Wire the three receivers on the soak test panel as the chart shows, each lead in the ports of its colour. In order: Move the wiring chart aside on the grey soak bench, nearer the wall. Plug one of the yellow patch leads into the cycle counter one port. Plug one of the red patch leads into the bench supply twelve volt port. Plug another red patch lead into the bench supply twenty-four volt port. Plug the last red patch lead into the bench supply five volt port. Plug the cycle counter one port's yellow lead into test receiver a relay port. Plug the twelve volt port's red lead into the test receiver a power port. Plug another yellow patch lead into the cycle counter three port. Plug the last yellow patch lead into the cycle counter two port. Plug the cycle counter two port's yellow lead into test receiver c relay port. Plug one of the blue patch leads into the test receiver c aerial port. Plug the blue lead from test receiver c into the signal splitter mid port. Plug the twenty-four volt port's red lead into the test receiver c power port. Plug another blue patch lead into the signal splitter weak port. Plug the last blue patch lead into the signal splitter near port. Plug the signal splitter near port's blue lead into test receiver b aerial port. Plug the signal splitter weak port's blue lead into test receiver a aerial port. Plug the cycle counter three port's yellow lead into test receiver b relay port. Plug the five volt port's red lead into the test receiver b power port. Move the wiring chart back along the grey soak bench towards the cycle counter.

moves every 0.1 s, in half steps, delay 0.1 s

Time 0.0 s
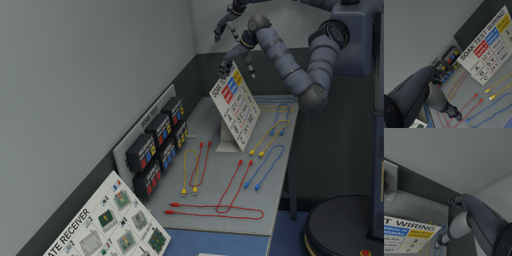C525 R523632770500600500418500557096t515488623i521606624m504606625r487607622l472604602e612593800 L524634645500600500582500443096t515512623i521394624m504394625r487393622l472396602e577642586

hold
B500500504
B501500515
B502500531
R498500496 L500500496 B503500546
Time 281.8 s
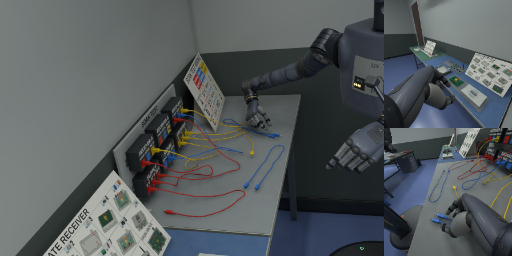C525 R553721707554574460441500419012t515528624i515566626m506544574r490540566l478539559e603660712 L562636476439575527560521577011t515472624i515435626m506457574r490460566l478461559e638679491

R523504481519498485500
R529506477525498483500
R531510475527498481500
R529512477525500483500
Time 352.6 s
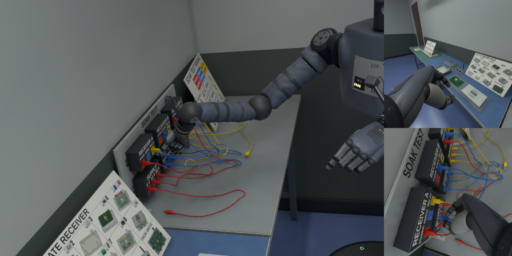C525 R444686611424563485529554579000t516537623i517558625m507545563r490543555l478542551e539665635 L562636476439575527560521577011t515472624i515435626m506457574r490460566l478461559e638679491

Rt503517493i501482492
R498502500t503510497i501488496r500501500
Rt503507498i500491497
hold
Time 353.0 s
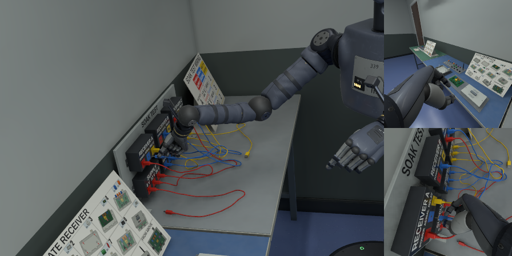C525 R442688612423563485529554579000t516537624i519558625m507545563r490543555l478542551e539666635 L562636476439575527560521577011t515472624i515435626m506457574r490460566l478461559e638679491

hold
Rt501509497
hold
hold
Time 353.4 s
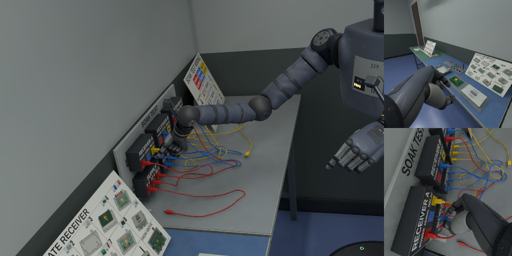C525 R442688612423563485529554579001t517536624i516558625m507545563r490543556l478542551e539665635 L562636476439575527560521577011t515472624i515435626m506457574r490460566l478461559e638679491

R492498502
R486498505
R486498503
R488500502
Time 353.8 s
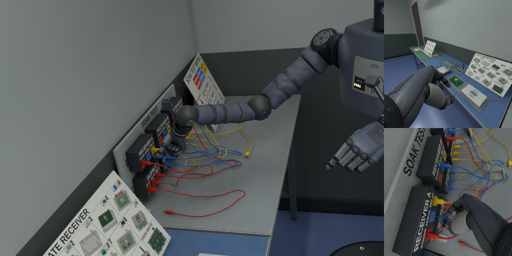C525 R441688612423563485529554579000t517536624i516559625m507545563r490543556l478542551e538664634 L562636476439575527560521577011t515472624i515435626m506457574r490460566l478461559e638679491

R492500502
R494498502
R494498502
R494500502
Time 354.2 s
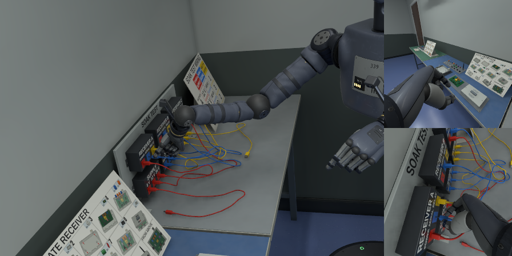C525 R439688613424563485529554579000t517536624i516559625m507545563r490543556l478542551e537663633 L562636476439575527560521577011t515472624i515435626m506457574r490460566l478461559e638679491

hold
Rt502509497i502489496
Rt502512496i502487495
Rt503514495i503485494
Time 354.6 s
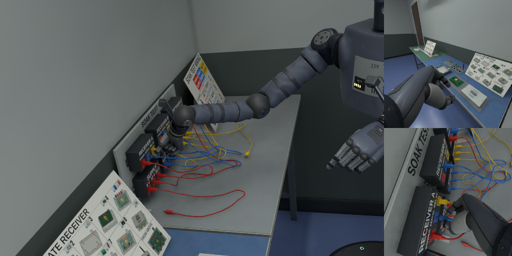C525 R438688613423563485529554579000t516536624i516558625m507545563r490543556l478542551e537662633 L562636476439575527560521577011t515472624i515435626m506457574r490460566l478461559e638679491

Rt503518493i503482492
R496500502t503520492i503480491
R494502502498502500500t503521492i504479491
R492502502t503519493i503481492
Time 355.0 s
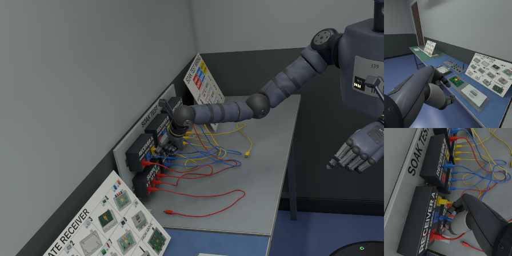C525 R438688613423562485529554579000t516537624i516558624m507545563r490543556l478542551e537662633 L562636476439575527560521577011t515472624i515435626m506457574r490460566l478461559e638679491

R490502500498504498500t504521492i504479491
R488500502498504498500
R486500503498504498500
hold
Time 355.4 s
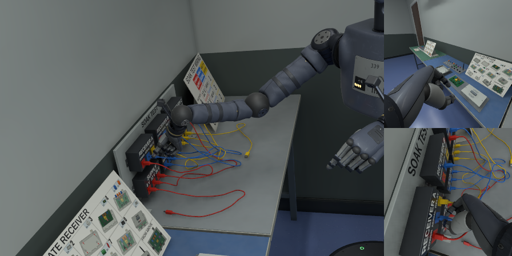C525 R437688613424563486531555577000t516537624i517558625m507545563r490543556l478542551e536660632 L562636476439575527560521577011t515472624i515435626m506457574r490460566l478461559e638679491

hold
hold
R488502502498502500500t506523490i504475488
R486502503t506526488i504473486
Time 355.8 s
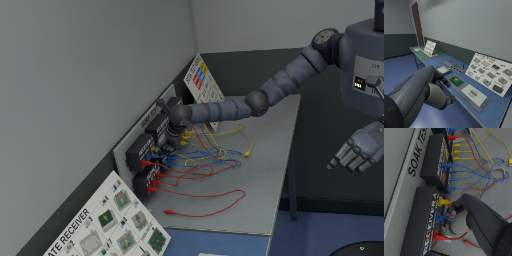C525 R437688613424563486532555577000t515537624i517558625m507545563r490543556l478542551e535660631 L563636476439575527560521577011t515472624i515435626m506457574r490460566l478461559e638679491

R486502505
R486502507500498502500t507526488
R484500505498502500500
R482500501498510496500
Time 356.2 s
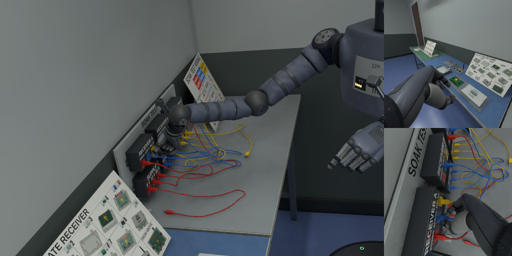C525 R436688613424563486533556576000t515538623i516558625m507545563r490543556l478542551e535659631 L563636476439575527560521577011t515472624i515435626m506457574r490460566l478461559e638679491

R482502499498510494500
R484504499500506496500
R490506502500496504500
R490508506502488508500
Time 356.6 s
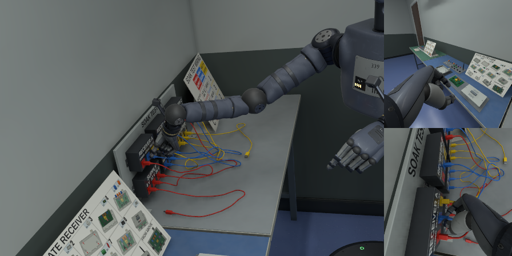C525 R435688613425566489538556574000t515538623i516559625m507545563r490543556l478542551e533654628 L563636476439575527560521577011t515472624i515435626m506457574r490460566l478461559e638679491

R490506506
R488502504500502500500
hold
hold
